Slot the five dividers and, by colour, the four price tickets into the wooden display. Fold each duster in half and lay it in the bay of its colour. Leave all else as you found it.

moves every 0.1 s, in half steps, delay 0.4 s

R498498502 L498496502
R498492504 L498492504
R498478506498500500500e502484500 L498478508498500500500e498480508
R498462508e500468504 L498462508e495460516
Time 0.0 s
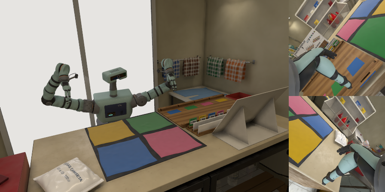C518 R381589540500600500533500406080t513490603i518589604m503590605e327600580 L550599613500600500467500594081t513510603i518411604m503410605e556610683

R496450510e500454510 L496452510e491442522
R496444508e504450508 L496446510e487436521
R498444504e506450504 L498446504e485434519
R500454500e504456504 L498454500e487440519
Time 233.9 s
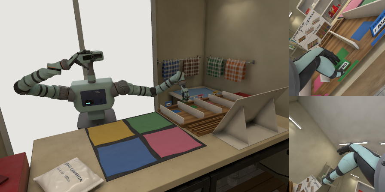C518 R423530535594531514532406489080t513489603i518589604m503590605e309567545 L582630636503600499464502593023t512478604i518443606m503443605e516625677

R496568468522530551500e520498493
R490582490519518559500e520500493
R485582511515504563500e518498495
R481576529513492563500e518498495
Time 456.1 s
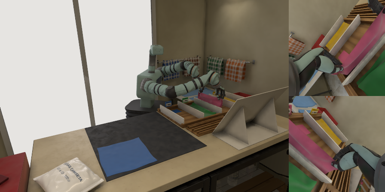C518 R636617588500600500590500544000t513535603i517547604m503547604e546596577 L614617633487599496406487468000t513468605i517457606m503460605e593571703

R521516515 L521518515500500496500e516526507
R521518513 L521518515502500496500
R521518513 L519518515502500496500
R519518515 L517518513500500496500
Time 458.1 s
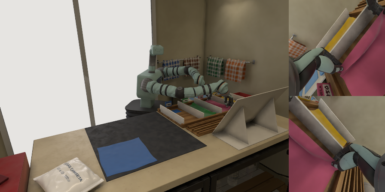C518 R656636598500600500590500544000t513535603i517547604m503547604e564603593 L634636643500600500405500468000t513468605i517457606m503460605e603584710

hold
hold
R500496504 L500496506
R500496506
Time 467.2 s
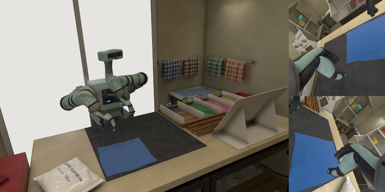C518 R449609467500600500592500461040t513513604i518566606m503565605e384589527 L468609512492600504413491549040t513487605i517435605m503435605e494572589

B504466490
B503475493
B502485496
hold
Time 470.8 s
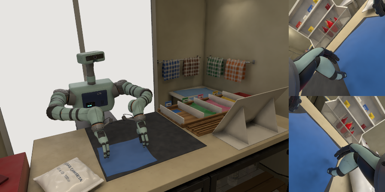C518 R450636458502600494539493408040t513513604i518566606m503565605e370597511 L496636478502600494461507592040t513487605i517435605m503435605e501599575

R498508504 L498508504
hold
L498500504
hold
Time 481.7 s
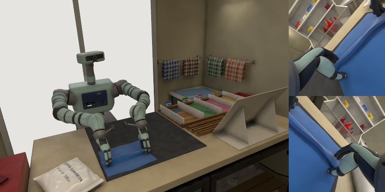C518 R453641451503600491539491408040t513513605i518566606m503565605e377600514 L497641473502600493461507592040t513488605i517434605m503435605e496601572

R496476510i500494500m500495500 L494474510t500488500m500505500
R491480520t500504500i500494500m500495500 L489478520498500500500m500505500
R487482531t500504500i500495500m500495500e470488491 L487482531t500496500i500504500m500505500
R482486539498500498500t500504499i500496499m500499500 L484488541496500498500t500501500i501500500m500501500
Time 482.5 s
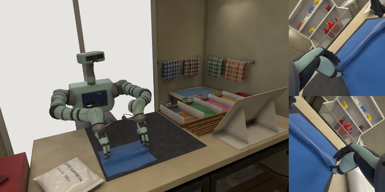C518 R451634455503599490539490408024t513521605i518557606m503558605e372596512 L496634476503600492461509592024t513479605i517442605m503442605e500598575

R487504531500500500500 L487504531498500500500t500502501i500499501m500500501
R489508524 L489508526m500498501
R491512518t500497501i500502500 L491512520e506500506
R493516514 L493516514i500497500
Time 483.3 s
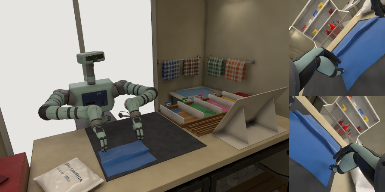C518 R445635469505599487538486409019t512523604i518555606m503555605e360596509 L490635491505599487461514591018t513475604i518445606m503445605e511599585

R498512504 L498510504
R498504506 L498506506
R496500508 L496502508
R496500508 L496502508t500502500
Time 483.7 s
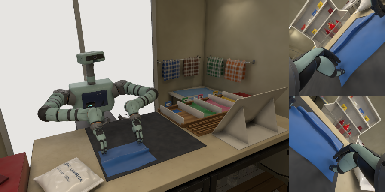C518 R444640471505599487539486409020t512523605i518556605m503555605e358598509 L489640492505599487461514591020t513477605i518444605m503444605e512601586

R496500510t500497500 L496500510t500504500
R493500514 L495500512t500505501
R493498516t500494501 L493498514t500507501
R493498518t500493501 L491498518t500508502
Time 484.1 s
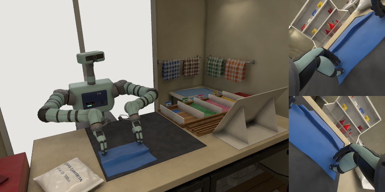C518 R444641471505599487539486409017t513525604i518556605m503555605e358599509 L488641493505599487461514591017t513474604i518444605m503444605e512602587

R493498520t500492501 L491498520t500508502
R493498520t500492502 L493498518t500508502
R491498518 L493500518t499509502
R491498516t500493502 L493500518
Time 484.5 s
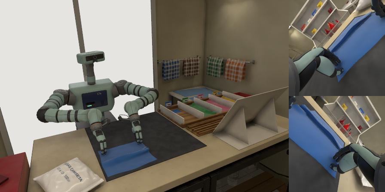C518 R443642473505599487538486409016t513527603i518556605m503555605e357599509 L488642495505599487461514591016t513473603i518444605m503444605e513602588

R493500516 L493500516
R495500516t499493501 L493500514t499509501
R495500514t499492501 L493502512t499509501
R495500512 L495502512t499509501
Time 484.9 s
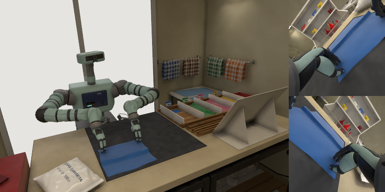C518 R442641477505599487538486409018t513524604i518556605m503555605e355599508 L486641498505599487461514591018t513475604i518444605m503444605e514601589

R496500510 L496500510t499510501
Rt499492501 L496500508
hold
R498500504t499491501 Lt500509501
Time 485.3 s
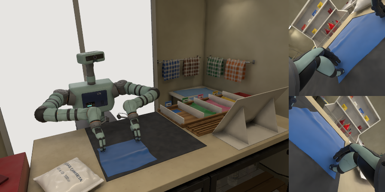C518 R441641479505599487538486409018t513524604i518556605m503555605e354599508 L485641500505599487461514591018t513475604i518444605m503444605e515601591

hold
R498498504 L500500504
R498490504 L500490504t500509502
R498482502 L500482502
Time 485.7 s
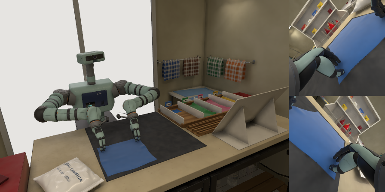C518 R440641480505599487538487409019t513523604i518556605m503555605e354599508 L485641501505599487461514591020t512477604i518444605m503444605e516601591

R502478492t500498500 L502478492t500504501
R507480478t501505499 L507480480t500495499
R514484463t501507499 L514484463t500492499
R518486451 L520488449
R521492445e530500505 L521492445
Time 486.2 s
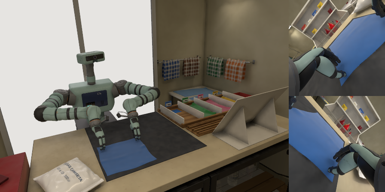C518 R440639480504599487539487409027t512516605i518556605m503555605e353598508 L485639501505599487461514591028t512485606i518444605m503444605e516600591

R521496443e538502506 L521494445
R521498445e540506508 L521496445
R521500447 L521500447
R518500449 L518500451498500498500
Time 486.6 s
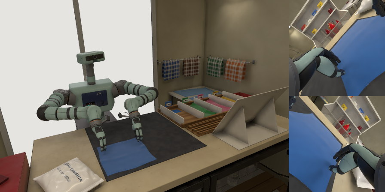C518 R444636471504599488539487409021t513522604i518556605m503555605e357597509 L489637492504599488461513591022t512479605i518444605m503444605e512600587

R516500455 L516500455
R514502463 L516504463
R511506470 L513506471
R511510478 L509508476
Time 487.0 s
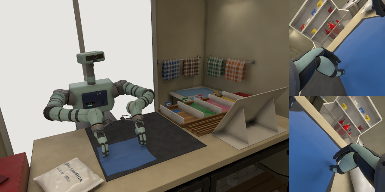C518 R449637458504599488539488409020t513523604i518556605m503555605e366597510 L494637479504599488461513591021t512478605i518444605m503444605e505600579

R509512484 L507510482
R504512492 L504512492
R500510500 L500510500
R496504506 L498504506
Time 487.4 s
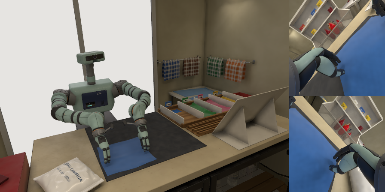C518 R452639450504599488539487409020t513523604i518556605m503555605e375599513 L498639471505599488461513591021t512478605i518444605m503444605e497601573

R496500508 L498502508t500499499
R496500506 L498502508
R496500508 L498502508
R496498510t499497501 L498500510
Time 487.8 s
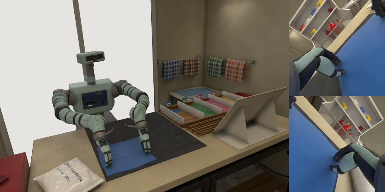C518 R454641448505599487539487409019t513523604i518556605m503555605e379600515 L498641469505599487461514591020t512477605i518444605m503444605e494602570

R493498512 L495500512t500503501
R493498514t499495501 L493498512t500504501
R493498514t499494501 L493498514t500506502
R495498512t499493501 L495498512t500507502
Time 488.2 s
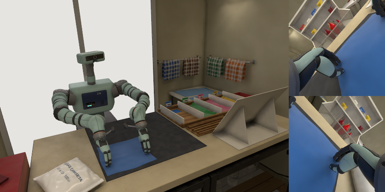C518 R453642449505599487538487409016t513526604i518556605m503555605e378601515 L498642470505599487461514591017t513474603i518444605m503444605e495603571

R496498510t499493501 L496500510
R496498508 L496500510t500507501
R496498508t500493502
L498500506t499509501
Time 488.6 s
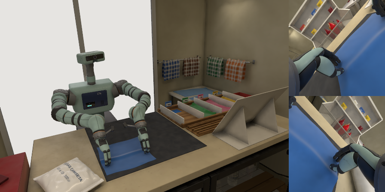C518 R452641450505599487538486409017t513526604i518556605m503555605e375601513 L497642472505599487461514591017t513474604i518444605m503444605e497603573

R496500504
Lt499509502
Rt500493501 Lt499509502
hold
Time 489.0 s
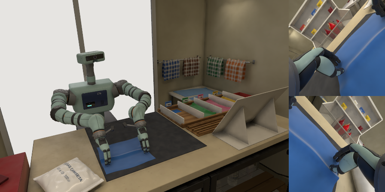C518 R452641451505599487539486409019t512524604i518556605m503555605e374601513 L497642473505599487461514591017t513474604i518444605m503444605e498603573

R498500506 L498500506t499510501
R498500508 L498502508
R496500508t499492500 L498502510
R496500510 L495500512t499510501
R495500512 L493500514t499511501
R495500514 L493500514
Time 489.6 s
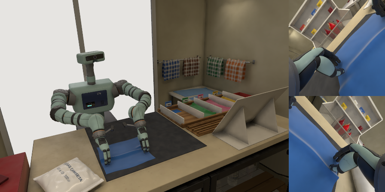C518 R452641452505599487538487409019t513524605i518556605m503555605e374601513 L497641473505599487461514591019t513476604i518444605m503444605e499603574

R493500514 L495502514e506496504
R493500512 L495502514
R496500510t499494501 L495500514t499509502
R496498510t499493502 L495500512
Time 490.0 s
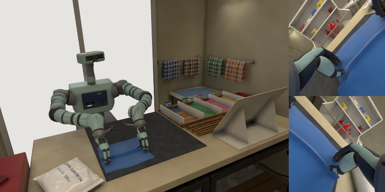C518 R451641453505599487538486409020t513522604i518556605m503555605e372601512 L496641475505599487461514591021t513477604i518444605m503444605e500603575

R496498510 L496502510
R496500508 L496502510
Rt499494501
hold
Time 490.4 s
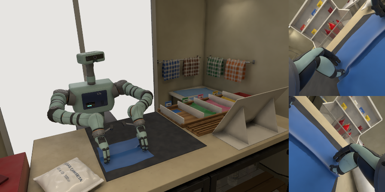C518 R450641455505599487538486409020t513523604i518556605m503555605e370601512 L495641477505599487461514591021t513478604i518444605m503444605e502602576

R498500504
hold
R498498504t499492501 L498500504t498510501
R500490502 L500492502
R500482498 L500484500
R500472500504498500500t499498500 L500474500504500502500
R498468504508500502500t500502499i500503500m500503500 L498468504508500502500t501498499i500497500m500497500
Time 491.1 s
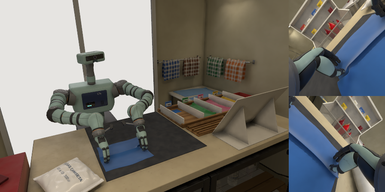C518 R450641456505599487538487409019t513524605i518556605m503555605e369601511 L495641477505599487461514591020t513477605i518444605m503444605e503602577

R491476516506500502500e504482500 L491474516508500502500t501495499
R487486525506500502500t501502499m500503500 L487484525506500502500t501495499
R487494525510500504500 L487494527508500504500
R491502522512500505500 L491502524512500505500
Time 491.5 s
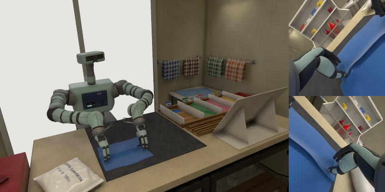C518 R451638455504599489539488409026t512517606i518556605m503555605e370599512 L495639477504599488461512591029t512486606i518444605m503444605e502601576

R493508514508500502500 L495508514510500504500
R496514508504500502500 L496514508t500499500
R498514504 L496516506
R498512504 L498512504
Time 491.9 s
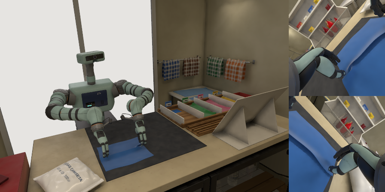C518 R448635459502600495539494408026t513520604i518558605m503558605e369596511 L493635481502600494461506592027t512481605i518441605m503441605e503598577

R498510504 L500510502
R498510504 L500510502
R498508504 L498508504
R498504502 L498504504
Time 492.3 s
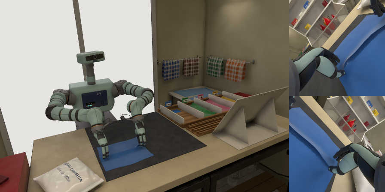C518 R448638461500600499539499408026t513520604i518559605m503559605e368598511 L492639483500600499461501592026t513480605i518441605m503441605e504599578

L500502502
hold
R500498502
hold
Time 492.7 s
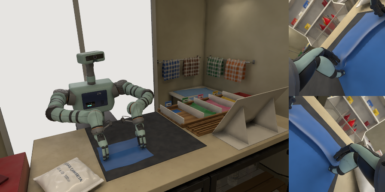C518 R448641461500600499539499408026t513520604i518559605m503559605e368599511 L492641483500600498461502592026t513480605i518441605m503441605e504601578

hold
hold
R496498500 Lt500501500
hold
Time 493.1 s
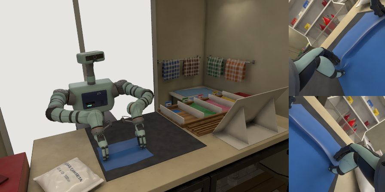C518 R448641461500600499539499408026t513520604i518559605m503559605e368599511 L492641483500600498461501592026t513480605i518441605m503441605e503601577

hold
hold
hold
hold
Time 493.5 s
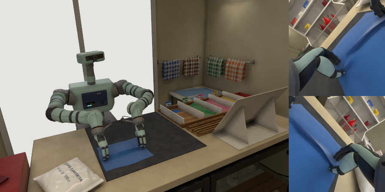C518 R448642461500600499539499408026t513520604i518559605m503559605e368599511 L492641483500600498461501592026t513480605i518441605m503441605e503601577

hold
Lt500499500
Rt500501500
hold
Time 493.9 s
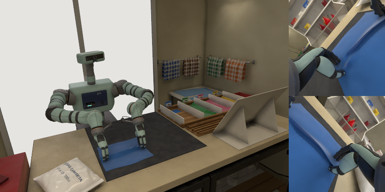C518 R447642461500600499539499408026t513520604i518559605m503559605e368599511 L492642483500600499461501592027t513481604i518441605m503441605e503601577

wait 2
L498488502
L498478502
L496474502
L492476500
L488484495
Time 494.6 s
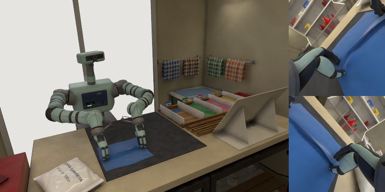C518 R447642461500600499539499408026t513520604i518559605m503559605e368599511 L492641483500600499461501592026t513480604i518441605m503441605e504601578

L484492493
L486500495
L490508496
L494512500
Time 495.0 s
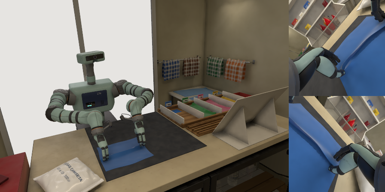C518 R447642461500600499539499408026t513520604i518559605m503559605e368599511 L492637482500600498461501592026t513480604i518441605m503441605e503599577

L496514502
L498514502
L498512502
hold
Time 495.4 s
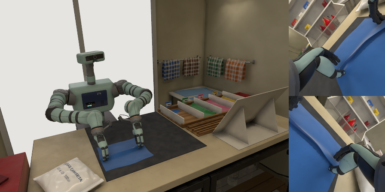C518 R447642461500600499539499408026t513520604i518559605m503559605e368599511 L489638481500600499461501592026t513480604i518441605m503441605e501599575

L498500504
hold
hold
hold
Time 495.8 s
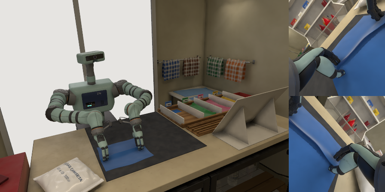C518 R447642461500600499539499408026t513520604i518559605m503559605e368599511 L489642481500600499461501592026t513480604i518441605m503441605e501601575

Lt500501500
hold
L498498502
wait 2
R498498504496500498500 L498498502496500498500
R498498504492500496500 L498498502492500496500
R498498502492500498500 L498500504492500498500
R498500500494500498500t500502500i500497500m500497500 L500502502494500498500t500498500i500502500m500503500
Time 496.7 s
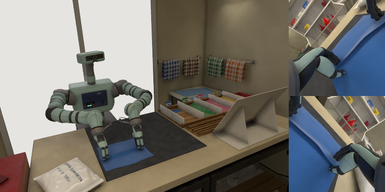C518 R447642461500600499539499408026t513520604i518559605m503559605e368599511 L489642481500600498461501592026t513480604i518441605m503441605e500601575

R500500498t500504500i500495500m500495500 L502502498496500498500t501496500i500505500m500505500
R502500494 L502502494m500505500
R502500492t500505500i500495500m500495500 L504502492t500495500i500505500m500505500
R502500492t500505500i500495500m500495500 L504502492t500499500i500505500m500505500
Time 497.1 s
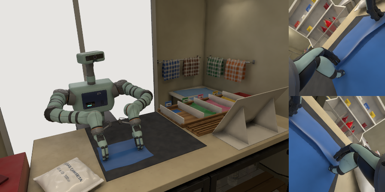C518 R447642461502600494539493408026t513520604i518558605m503559605e367600511 L489642481502600494461507592026t512480604i518441605m503441605e502602576

R502502492t500506500i500495500m500495500 L502504492i500505500m500505500
R502502494t500502500i500495500m500495500 L502504492i500505500m500505500
R502502494i500494500m500495500 L504504492i500505500m500505500
R502502492i500494500m500495500 L504504492i500505500m500505500
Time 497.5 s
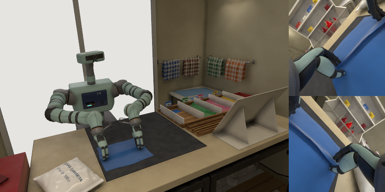C518 R448641460503600493539493408018t513522605i518553605m503553605e367600511 L489641480503600493461508592021t512481605i518447605m503448605e501602576

R502502492i500493499m500495500 L504504494i500506500m500505500
R502502494498500500500i500493499m500495500 L502504494i500506499m500506499
R500502494t500505499i500494499m500495500 L502504494i500506498m500506499
R500502494t500508499i500498500m500498500 L502504494t501490499i500502500m500501500
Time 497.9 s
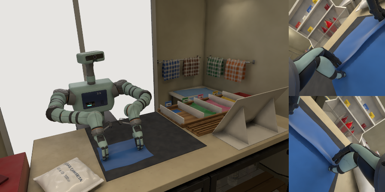C518 R448641459503600493539493408015t513519606i518547606m503547605e368600511 L490641479502600493461507592019t512485605i518453606m503454606e500602575

Rt500512498i499498499m500498499 Lt501485498i499503499m500500499
R500502496t501517496i499496498m501497498 L502504498t502481497i499505499m500501499
Rt501516496i499495498 L502504498
Lt501488497i500504498m500502499
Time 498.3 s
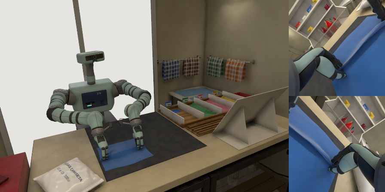C518 R449641458503600493539492408009t513519606i518540605m503541606e369600511 L490641478503600493461507592013t512486605i518460604m503460605e499602574

Lt501490497i500505498m500503499
hold
Rm500497499 Lt501490498
Rt501513497 Lm501503499
